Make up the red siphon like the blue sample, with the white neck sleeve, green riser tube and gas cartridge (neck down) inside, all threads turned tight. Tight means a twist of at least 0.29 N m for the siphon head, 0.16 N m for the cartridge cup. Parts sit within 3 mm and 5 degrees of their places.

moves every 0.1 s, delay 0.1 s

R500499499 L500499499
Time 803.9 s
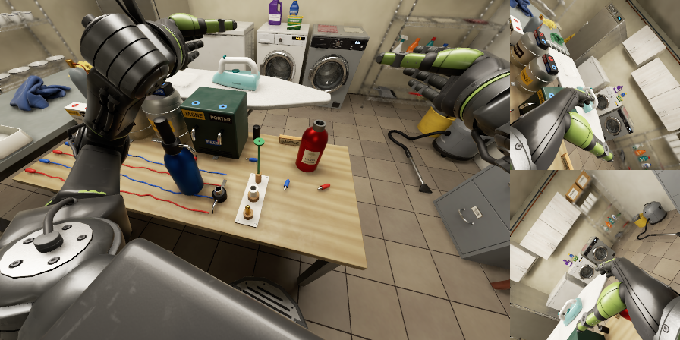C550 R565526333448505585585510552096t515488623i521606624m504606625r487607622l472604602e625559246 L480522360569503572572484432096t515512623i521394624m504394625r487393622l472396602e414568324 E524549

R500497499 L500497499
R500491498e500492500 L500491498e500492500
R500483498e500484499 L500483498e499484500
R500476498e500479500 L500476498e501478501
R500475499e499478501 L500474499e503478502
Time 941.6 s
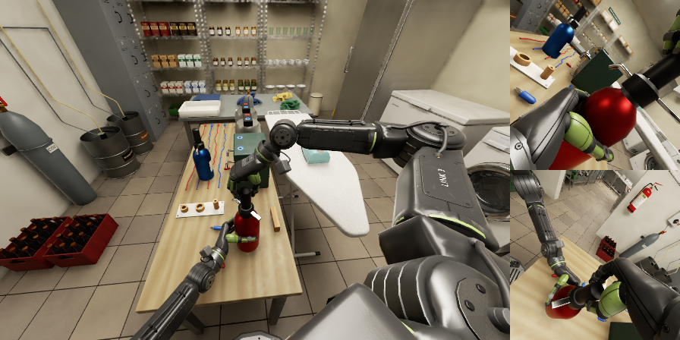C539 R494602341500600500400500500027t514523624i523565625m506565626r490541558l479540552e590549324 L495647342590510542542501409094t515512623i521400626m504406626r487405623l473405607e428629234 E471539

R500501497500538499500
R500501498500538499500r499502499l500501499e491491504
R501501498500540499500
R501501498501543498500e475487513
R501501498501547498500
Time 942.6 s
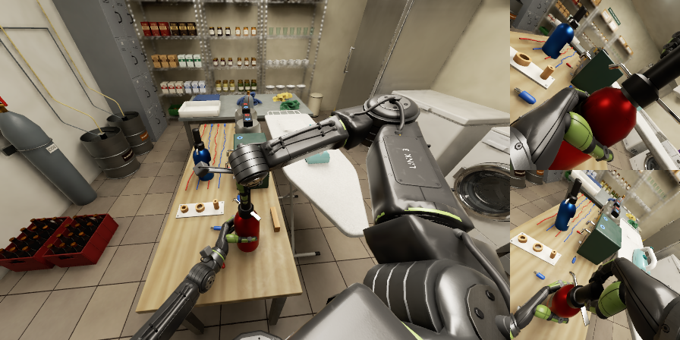C539 R494602341499600500510500600027t515524624i524566626m506565626r489543556l478542551e565538334 L495648342590510542542501409094t515512623i521400626m504406626r487405623l473405607e428629234 E471539

R500500497500553499500e450472495 Lr501504501l499503501
R500500497500554499500e456473491
R500500498500546499500t501510498i499494498m500495498e467484493
R500499498500528499500t500501500i500499500m500499500 Lm500516499r500503500l499504502
R501499498500512499500t500498500i500502500m500502500
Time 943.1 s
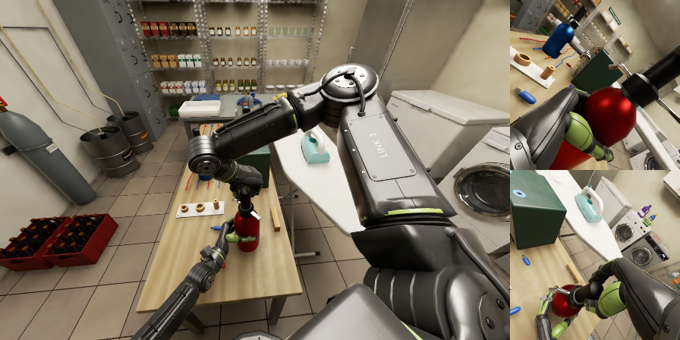C539 R495603341499600500587500550027t516523624i524566626m506565626r489543556l478542551e542527332 L495647342590510542542501409094t515512623i521400626m504406626r488405623l472405607e429629234 E471539

R501500499500504499500t500496500i500504500m500504500
Rt500492500i500510500m500512500r500499502l500499501 Ll499503501
R499499499500500500500i500511500m500511500r500498504l500499503
R499498499t500498500i500506500m500507500r501497505l501498506
Rr500499506l501499504 Lr501504501l500505502
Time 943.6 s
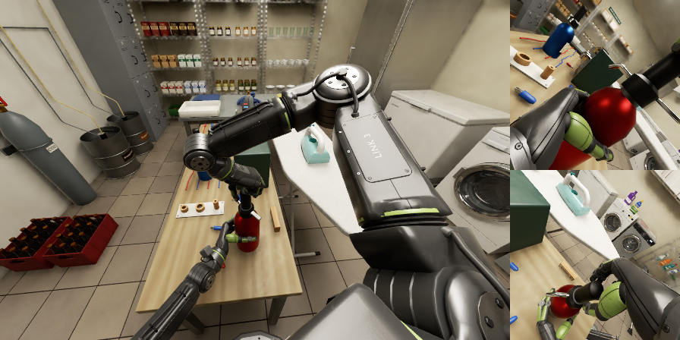C539 R495603341500600500592500540045t515516625i524575626m506575626r490542557l478541552e540527332 L495648342590510542542501409094t515511623i521400626m504405626r487405623l472405607e429629234 E471539

R500499499500497500500r500500504
R500499499500480500500r500500504l501499503
R500499499500459500500r500500502e519493498 Lr500503500l500502501
R500499499500448500500r500500502
R501499498500447500500r500500502l500500502
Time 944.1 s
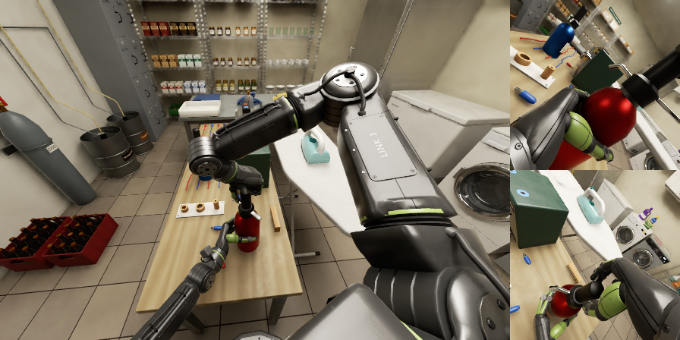C539 R495603341500600500575500566045t516517625i524577626m506577626r490541564l479539558e545526331 L495648342590510542542501409094t515512623i521400626m504405626r488405623l472405607e429629234 E471539

R501499498500447500500e544501496
R500499499500446500500
R499499498500446500500e556512491
R499500498500447500500
R499499499500450501500e551518485
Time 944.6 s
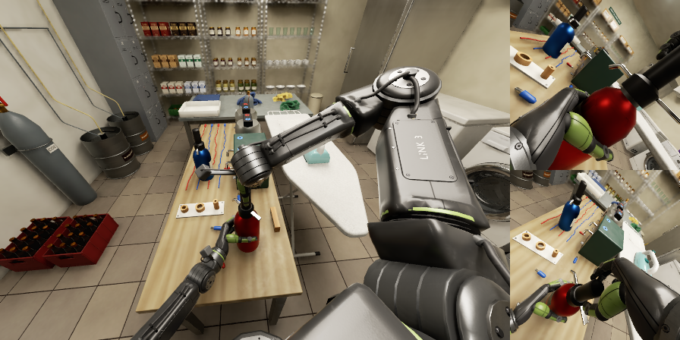C539 R495603341500600500484500599045t516517625i524577626m506577626r490541566l479539560e570528329 L495648342590510542542501409094t515511623i521400626m504405626r487405623l472405607e428629234 E471539

R499498499500453501500
R499498499500457501500
R499498500500462501500
R499498500500465501500
R499498500501466500500e508516500
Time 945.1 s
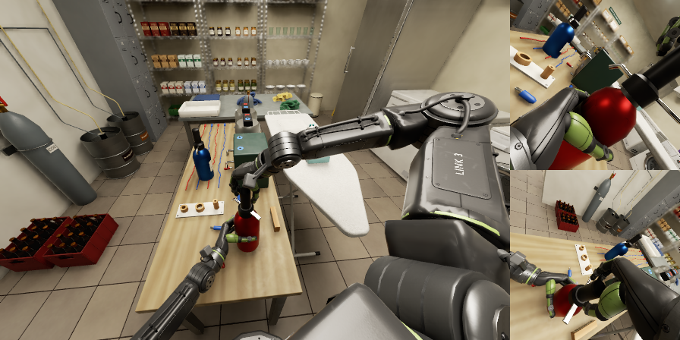C539 R494603340500600500416500554045t516517625i524577626m506577626r490541566l479539560e589536322 L495647342590510542542501409094t515511623i521400626m504405626r487405623l472405607e428629234 E471539

R499498500501465500500e505523504
R499499499500465500500e499524507
R499499499500463501500e492525510
R499499498501457500500e485527514
R500499498501452500500
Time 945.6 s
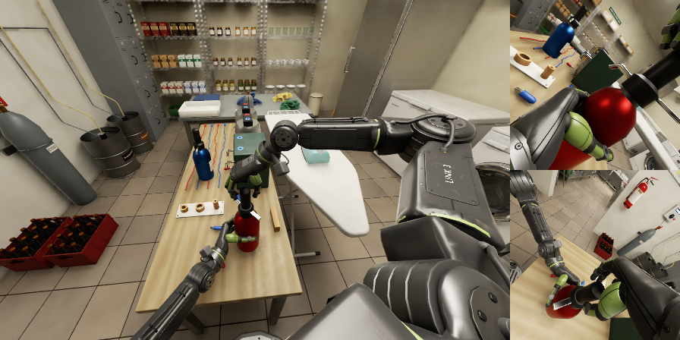C539 R494602341500600500400500491045t516517625i524577626m506577626r490541566l479539560e589547325 L495647342590510542542501409094t515511623i521400626m504405626r487405623l472405607e428629234 E471539

R499499499501448500500
R499498499501447500500
R499499498501446500500
R499499498501446500500t499505500i500494500m500494500e452500515
R499499499501446499500
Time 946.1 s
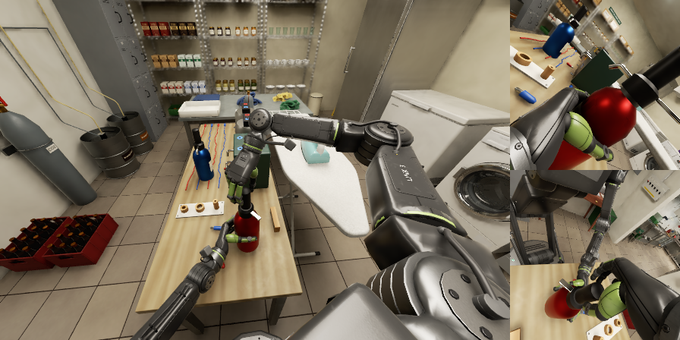C539 R494603340500600500450500414045t516517625i524577626m506577626r490541566l479539560e571554334 L495648342590510542542501409094t515511623i521400626m504405626r487405623l472405607e428629234 E471539

R500498499501446499500t500505500i500494500m500494500e453494508
R500499499501446499500t500505500i500494500m500494500e459492504
R500499499501451499500t499500500i500494500m500494500e467491501
R500499499501471499500t499499500i500494500m500494500
R500499499502490499500i500494500m500494500
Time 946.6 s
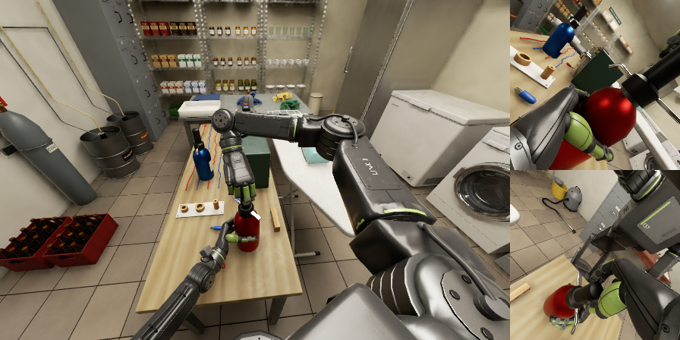C539 R494602340499600499544499410032t516521625i524567626m506568626r490541566l479539560e549551338 L495647342590510542542501409094t515511623i521400626m504405626r487404623l472404607e429629234 E471539

Ri500499499m500494499
R500499499501505500500t500507499i499496499m500497499r500500499 Ll501503501
R500499500500524500500t501515497i499494498m500496497r500500497l500500498
R500499500500543500500t502519496i499492498m500494497l501500497e526501499
R500499499500552500500t503515497m500494497r500500497 Lr500504501l500501500
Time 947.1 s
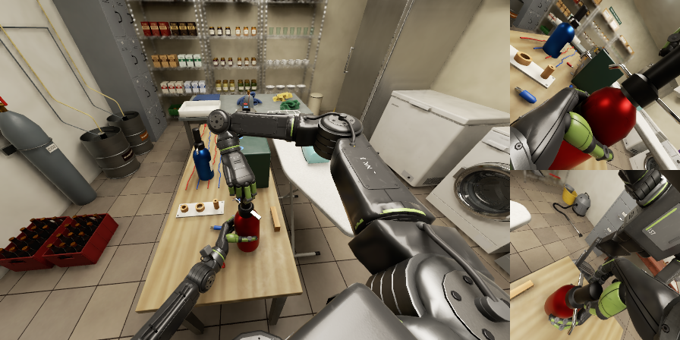C539 R495602340500600500538500408029t514521625i524565626m506564626r490541565l479539559e550551338 L495647342590510542542500409094t515511623i521400626m504405627r487404623l473405607e429629234 E471539

R500499499500554500500t503515497i498491498m500492497r500500497l501501497
R500499499500554501500t504517496i498491497r500500497e546500490 Ll500505502
R501499498500553501500t504518496i498491497m500491496r500500497l500500498
R501499498500553500500r500500497l500500498
R500499498499553500500t505518496l500500498 Lt497469504r500503500l500501500
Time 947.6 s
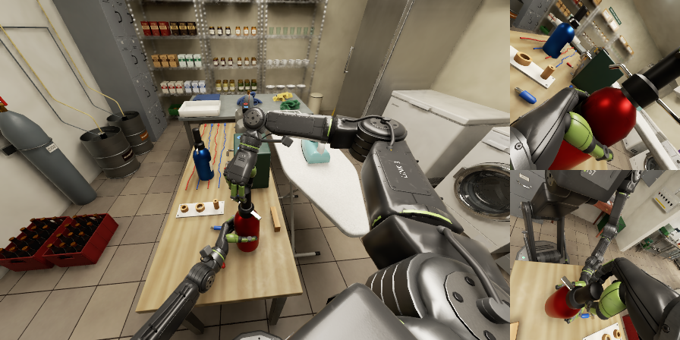C539 R494603340500600501445501417027t513522624i524565625m506564625r490540561l479540555e573551334 L495647342590510542542501409094t515511623i521400626m504405627r487404623l473405607e428629234 E471539

R500499498499552501500r500501497l500501498e537494481
R500499498500549501500
R500499497500544501500 Ll500507503
R500500497500540500500m499492497r500501499l500501498
R500500497500539500500
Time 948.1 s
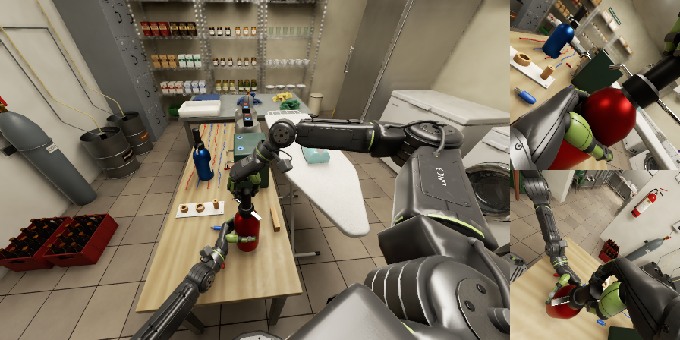C539 R494602341500600500400500494027t514522624i524565625m506564625r490541557l479541552e590549325 L495647342590509542542501409094t514511623i521400626m504405627r487404623l473404606e428629234 E471539

R500500497500538500500 Lt499469504m500517498r500504501l500503501
R500501497500538500500i499490497r499501499
R500501497500539499500e490488506 Li499509501l500504502
R500501497500543499500 Lm499517498r500503500
R500501497500546499500
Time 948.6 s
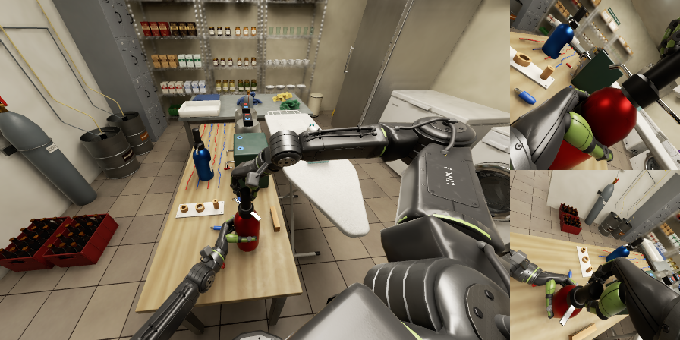C539 R494602341500600500426500567027t514523624i524565625m505564625r490543556l478542551e587544326 L495647342590510542542502409093t514511623i521401626m505405627r488404623l473404607e428629234 E471539

R500501497500549499500
R501501498500552499500e450486519 Lt500470504m499518498l500503501
R501501498501553499500
R500501498501554499500e443491513
R500500497500554499500e445482505 L499502498r500504501l500505502
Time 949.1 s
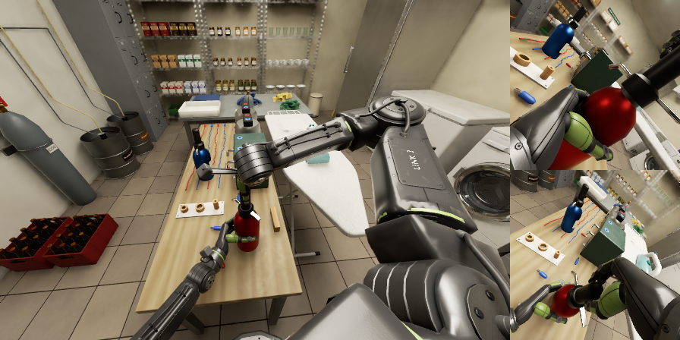C539 R494603341499600500501500600027t515523624i524565625m505564625r490543556l478542551e568540333 L495648342590509542542501409092t515511623i521402625m504405626r487404623l473404607e428629234 E471539

R500500496499553499500e448469496 Lt499470504l500507503
R500500497500553499500e453467491
R500499498500551499500t503513497i498492498m500494498e462479492 Lr500503500l500503501
R500499498500536499500t501504499i499497499m500498499e477490495 Lt498470504l500504501
R500499499500518499500t500499500i500501500m500501500
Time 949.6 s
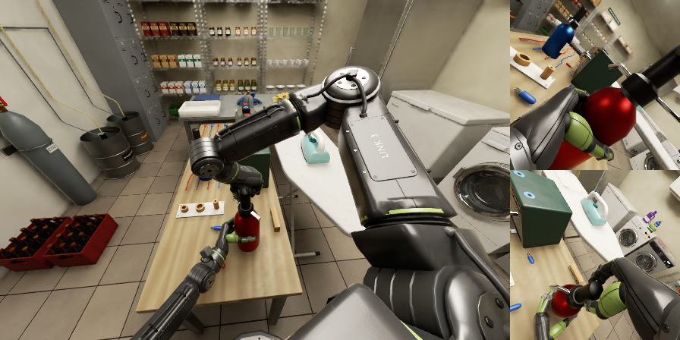C539 R494603341499600500584501554027t516523624i524565625m505564625r490543556l478542551e543527332 L495648342590510542542501409092t516511623i521402625m504405627r487404623l472405607e429629234 E471539

R500499499500506500500t499497500i500503500m500504500 Ll500505502
Rt500496500i500505500m500505500
R500499498500500500500t500492500i500511500m500512500r500500503l500499504
Rt500497500i499510500m500509500r500499504l500499503 Lt496470504r501503500
Ri499505500m501506500r500498507l501498506
